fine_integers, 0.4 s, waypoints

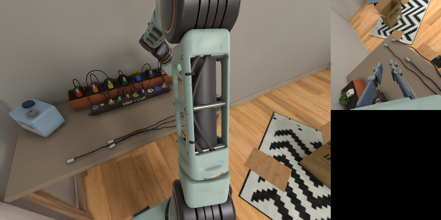R 494 -269 927, -7 -63 -78, -89 40 -24, 24. Base. Camera -7 100 1347, 63 -30 -71, -43 -90 0
49389,-26891,92672,13381,-22665,7433,2415,0,0,0

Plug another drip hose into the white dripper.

46407,-35592,88911,14639,-19234,8323,2415,7,-2,0
